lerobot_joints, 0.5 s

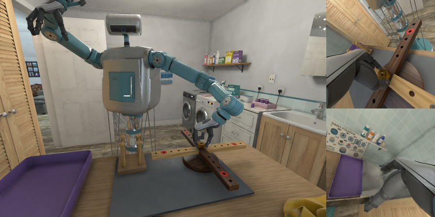R joints 123 20 -79 88 -96 99 -113, 469 -57 570, 0 0 -100, 100 0 0, 96, tips 15 -12 123, 21 106 124, 4 106 125. L joints -6 66 3 66 106 -89 -113, 274 541 101, 0 -1 -100, -10 99 -1, 17, tips 16 -24 124, 15 -68 125, 7 -44 64. Torso joints 459. Base. Camera 914 590 431, -91 -34 -25, -35 94 0
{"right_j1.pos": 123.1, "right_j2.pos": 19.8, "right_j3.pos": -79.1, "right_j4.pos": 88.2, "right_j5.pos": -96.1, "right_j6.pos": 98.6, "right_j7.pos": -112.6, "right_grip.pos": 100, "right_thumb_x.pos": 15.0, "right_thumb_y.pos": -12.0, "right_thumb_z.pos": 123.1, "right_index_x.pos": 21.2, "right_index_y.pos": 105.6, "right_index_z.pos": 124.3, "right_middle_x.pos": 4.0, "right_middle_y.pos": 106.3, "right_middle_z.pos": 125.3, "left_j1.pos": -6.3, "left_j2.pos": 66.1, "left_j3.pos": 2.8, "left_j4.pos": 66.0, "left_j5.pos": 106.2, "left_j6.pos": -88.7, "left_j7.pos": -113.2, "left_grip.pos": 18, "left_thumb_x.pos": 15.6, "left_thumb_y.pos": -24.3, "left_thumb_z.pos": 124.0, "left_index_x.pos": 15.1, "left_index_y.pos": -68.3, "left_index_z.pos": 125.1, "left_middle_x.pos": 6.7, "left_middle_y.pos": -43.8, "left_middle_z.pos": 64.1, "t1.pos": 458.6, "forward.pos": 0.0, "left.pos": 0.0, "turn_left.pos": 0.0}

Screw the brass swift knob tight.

{"right_j1.pos": 123.2, "right_j2.pos": 19.8, "right_j3.pos": -79.1, "right_j4.pos": 88.2, "right_j5.pos": -96.0, "right_j6.pos": 98.6, "right_j7.pos": -112.5, "right_grip.pos": 100, "right_thumb_x.pos": 15.0, "right_thumb_y.pos": -12.0, "right_thumb_z.pos": 123.1, "right_index_x.pos": 21.2, "right_index_y.pos": 105.6, "right_index_z.pos": 124.3, "right_middle_x.pos": 4.0, "right_middle_y.pos": 106.3, "right_middle_z.pos": 125.3, "left_j1.pos": 17.1, "left_j2.pos": 63.1, "left_j3.pos": -16.3, "left_j4.pos": 58.9, "left_j5.pos": 91.3, "left_j6.pos": -106.4, "left_j7.pos": -139.1, "left_grip.pos": 2, "left_thumb_x.pos": 16.0, "left_thumb_y.pos": -42.2, "left_thumb_z.pos": 119.2, "left_index_x.pos": 17.9, "left_index_y.pos": -49.5, "left_index_z.pos": 119.5, "left_middle_x.pos": 6.7, "left_middle_y.pos": -44.9, "left_middle_z.pos": 62.4, "t1.pos": 458.6, "forward.pos": 0.2, "left.pos": -0.1, "turn_left.pos": 0.0}
